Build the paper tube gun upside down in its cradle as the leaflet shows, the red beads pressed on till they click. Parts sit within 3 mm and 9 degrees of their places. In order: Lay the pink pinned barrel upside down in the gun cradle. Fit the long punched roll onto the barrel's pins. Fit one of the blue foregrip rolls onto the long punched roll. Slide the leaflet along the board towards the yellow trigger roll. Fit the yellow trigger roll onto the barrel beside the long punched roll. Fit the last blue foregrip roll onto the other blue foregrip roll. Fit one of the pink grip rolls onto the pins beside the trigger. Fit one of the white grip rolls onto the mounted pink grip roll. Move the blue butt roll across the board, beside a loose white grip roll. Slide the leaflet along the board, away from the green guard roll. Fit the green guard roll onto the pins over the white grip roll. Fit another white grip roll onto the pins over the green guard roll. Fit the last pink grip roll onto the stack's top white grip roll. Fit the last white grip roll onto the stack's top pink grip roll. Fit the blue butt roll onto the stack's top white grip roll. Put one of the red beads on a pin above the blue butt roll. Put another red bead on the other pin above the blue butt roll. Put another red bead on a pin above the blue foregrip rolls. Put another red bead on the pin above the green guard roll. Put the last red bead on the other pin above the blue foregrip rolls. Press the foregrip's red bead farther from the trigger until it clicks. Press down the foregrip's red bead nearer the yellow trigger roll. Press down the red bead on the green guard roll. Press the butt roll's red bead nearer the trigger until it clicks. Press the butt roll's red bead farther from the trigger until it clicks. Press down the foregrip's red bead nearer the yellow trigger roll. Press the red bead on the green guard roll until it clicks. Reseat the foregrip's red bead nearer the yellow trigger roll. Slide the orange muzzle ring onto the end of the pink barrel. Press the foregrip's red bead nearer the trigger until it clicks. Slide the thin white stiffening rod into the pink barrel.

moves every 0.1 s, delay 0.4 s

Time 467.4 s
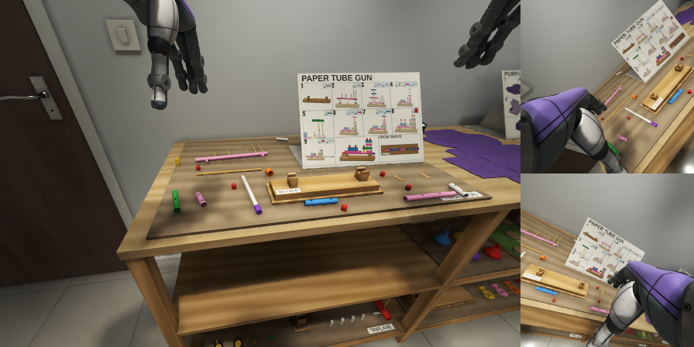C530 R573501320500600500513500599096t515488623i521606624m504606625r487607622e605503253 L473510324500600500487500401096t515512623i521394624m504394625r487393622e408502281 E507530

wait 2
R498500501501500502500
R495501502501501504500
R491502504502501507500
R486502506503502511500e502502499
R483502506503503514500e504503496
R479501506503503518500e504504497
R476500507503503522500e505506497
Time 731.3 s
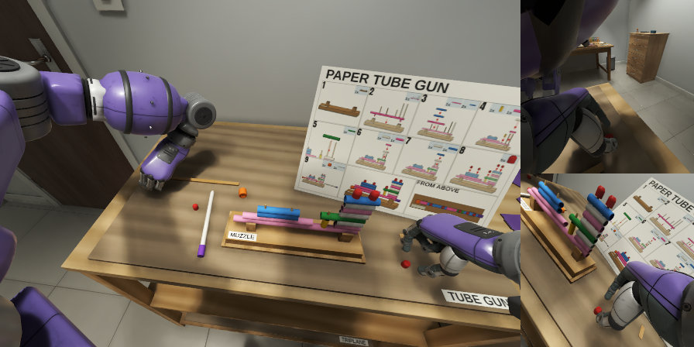C546 R572595288500600500477500597015t515526625i515568625m506543574r490540566e616540200 L428599339449585513525500597013t515473624i515434625m507456575r490460566e413530313 E528546

L500503500
L500502500
hold
L500501500
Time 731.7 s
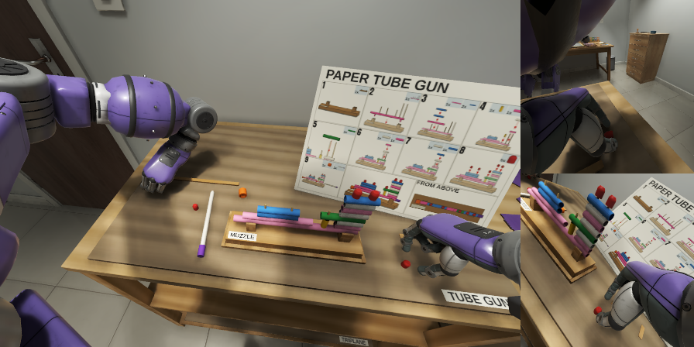C546 R572595288500600500477500597015t515526625i515568625m506543574r490540566e616540200 L428601339448584513525500597013t515473624i515434625m507456575r490460566e414531313 E528546

hold
hold
L500501500t500495500i500503500
L501502500
Lt500495500i500504500
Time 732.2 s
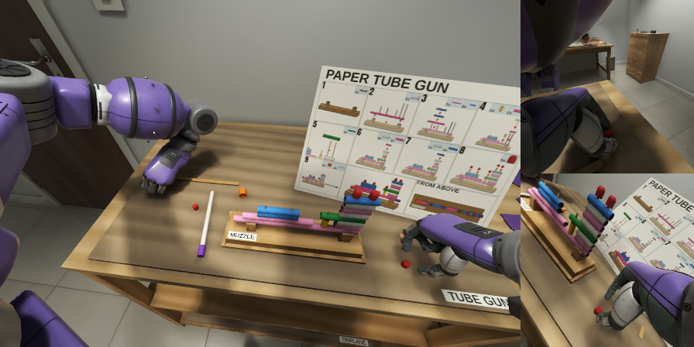C546 R572595288500600500477500597015t515526625i515568625m506543574r490540566e617540200 L428602339448584513525500597013t515473624i515434625m507456575r490460566e414532313 E528546

Lt499495500i500504500
Li500504500
Lt498495500i500505500
Lt498494499i500505500
Lt498494499i500505500
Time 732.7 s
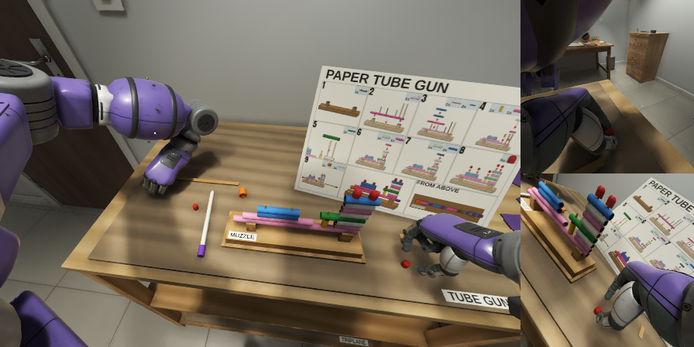C546 R572595288500600500477500597015t515526625i515568625m506543574r490540566e616540200 L428602339448584513525500597008t516469625i515437625m507456575r490460566e414532314 E528546

Lt499496499i501503499
Lt499492497i501507497m500500498r500500498
Lt499491497i501508497m500500497r500500497
Lt499490497m500500497r500500497
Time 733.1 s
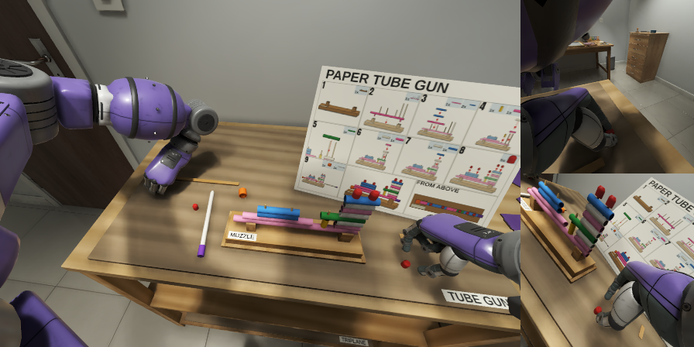C546 R572595288500600500477500597015t515526625i515568625m506543574r490540566e616540200 L428602339448584514525500597003t517466625i516442626m507456575r490460566e414532314 E528546

Lm500500497r500500497
Lm500500497r500500497
Lm500500497r500500497
hold
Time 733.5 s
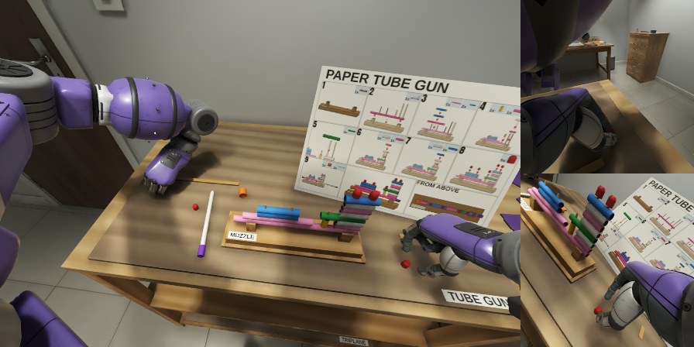C546 R572595288500600500477500597015t515526625i515568625m506543574r490540566e616540200 L428602339448584513525500597001t517465625i516443625m507456573r490460564e414532314 E528546

Lm500500497r500499497
L499500500
L499499500m500500497
L499497499t500491497m500500497r500499499
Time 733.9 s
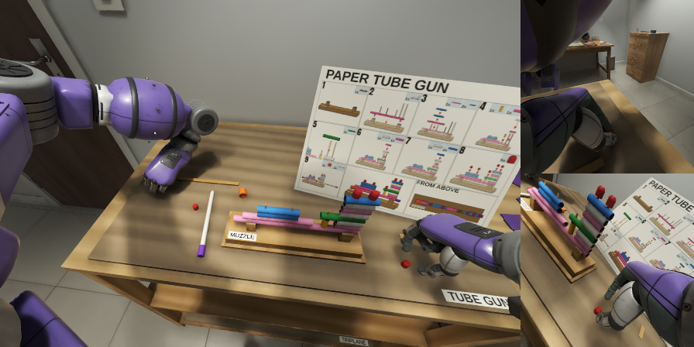C546 R572595288500600500477500597015t515526625i515568625m506543574r490540566e616540200 L428602339448584513525500597001t517465625i516443625m507456569r490460560e414532314 E528546

L500497499t500493498
L500497500t500493498i501507497
L500497501t500496499i501505498
Li500503499m500500501
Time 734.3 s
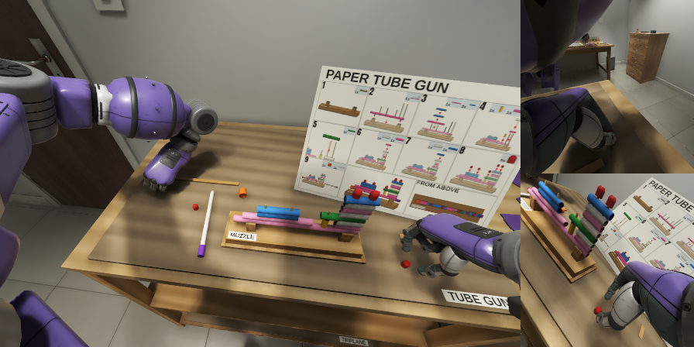C546 R572595288500600500477500597015t515526625i515568625m506543574r490540566e616540200 L428602339448584513525500597000t516464624i516443625m507456565r490459557e414532314 E528546

Lt499497499
Lt499497499
Lt499499501i500500501m499501510r500502509
Lt499507501i499493501m499501506r500501506
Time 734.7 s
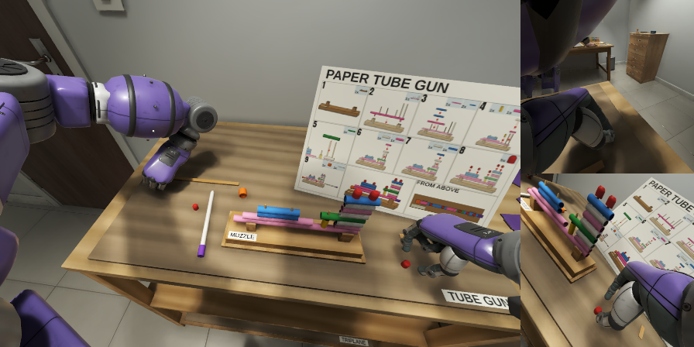C546 R572595288500600500477500597015t515526625i515568625m506543574r490540566e616540200 L428600339448585513525500597000t517459623i517448624m507456564r490458557e414531313 E528546

Lt499513501i498488501m500500504r500501506
Lt500512500i499486500m500500502r500500503
Li499492500m500500502
Lt500503500m500500502r500500501
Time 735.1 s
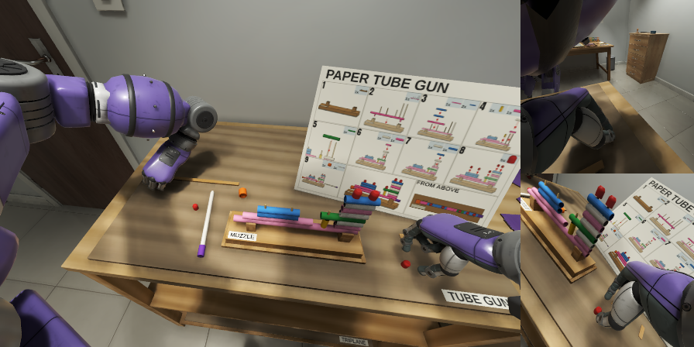C546 R572595288500600500477500597015t515526625i515568625m506543574r490540566e616540200 L428600339448585513525500597000t516460624i516446625m506457570r490459562e414531313 E528546

hold
L501499499500500499500m500500501
R500502500 L508493496499498497500
R500505501 L516487493499496495500
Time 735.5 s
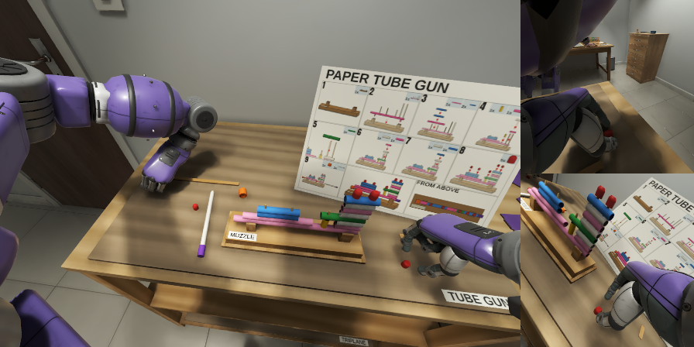C546 R572595288500600500477500597015t515526625i515568625m506543574r490540566e617540200 L428600339448585513525500597012t515472624i515433625m506457573r490459566e414531313 E528546

R500506501 L524487489498491491500
R500506500 L529491485497487486500
R500505500 L531495482497484482500e490497494
R500505500 L531497481499483480500e486497491
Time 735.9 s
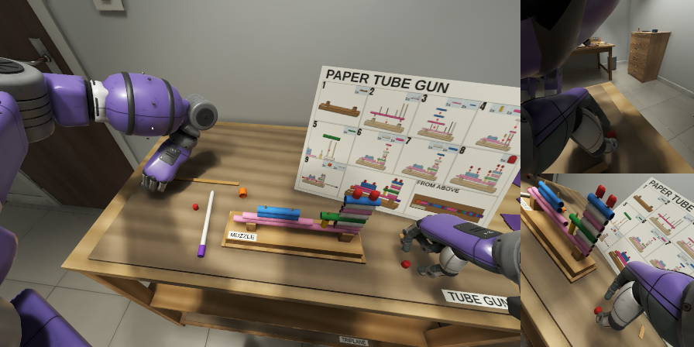C546 R572596288500600500477500597015t515526625i515568625m506543574r490540566e617540200 L430599338450586512524500597013t515473624i515433625m506457574r490460566e414531313 E528546

R500505500 L530498482500484481500e485498490
R500505500 L527499483500485483500
R500507500 L524500484500487485500
R500506500 L520500487501489487500
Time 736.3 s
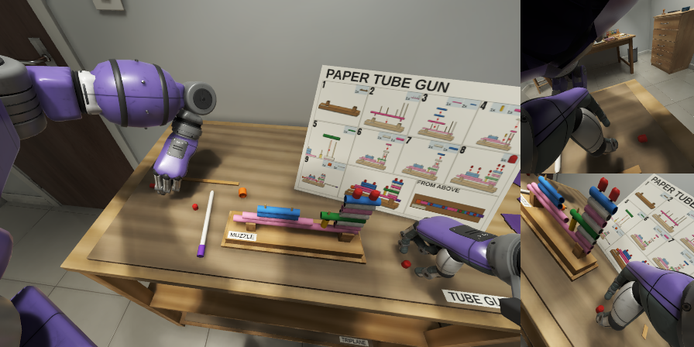C546 R572597288500600500477500597015t515526625i515568625m506543574r490540566e616541200 L443595331468595502505500600013t515473624i515433625m506457574r490460566e412529312 E528546

R499506500 L517500489502491489500
R500505500 L512500492502493491500
R500503500 L507500495501496495500
L503500498500498498500
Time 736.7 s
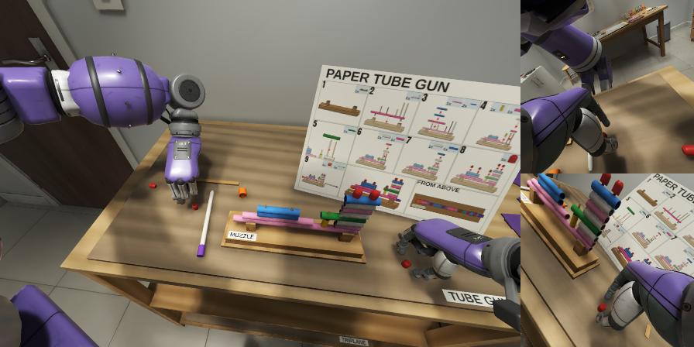C546 R572600288500600500477500597015t515526625i515568625m506543574r490540566e616542200 L455595324490599498486500599013t515473624i515433625m506457574r490460566e406529308 E528546

L500500500
hold
hold
hold
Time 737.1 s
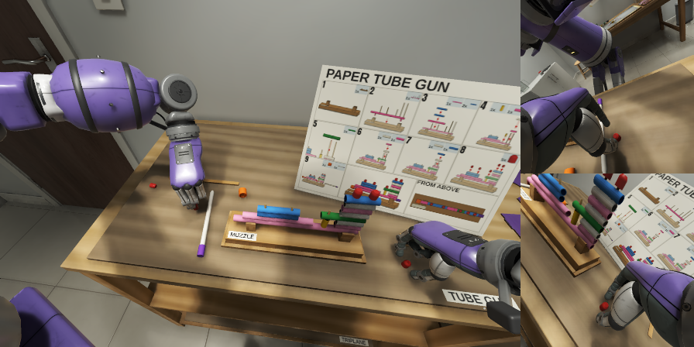C546 R572601288500600500477500597015t515526625i515568625m506543574r490540566e616543201 L460595322500600500477500597013t515473624i515433625m506457574r490460566e402530304 E528546

Rt500506500i500495500 L500502500
L500505500
Rt500505500i500495500 L500506500
Rt500505500i501495500 L499506500
Rt500505500i501495500 L500506500
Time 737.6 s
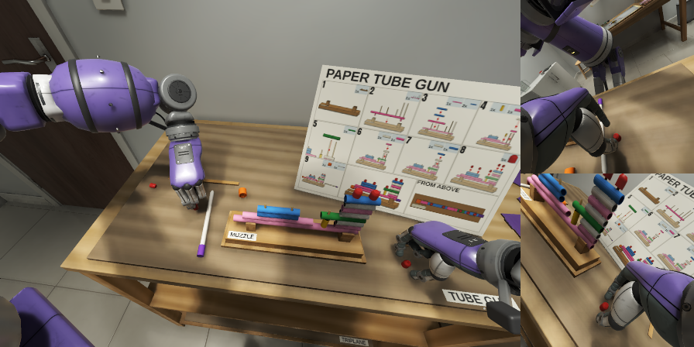C546 R572601288500600500477500597014t515526625i515568625m506543574r490540566e616543201 L459595322500600500477500597013t515473624i515433625m506457574r490460566e402530304 E528546

Rt500505500i501494500 L500506500
Rt499505500i500494500 L500505500
Rt500504498i500495498m500500499 L500505500
Rt501508497i501492497m500500497r500500497 L500505500
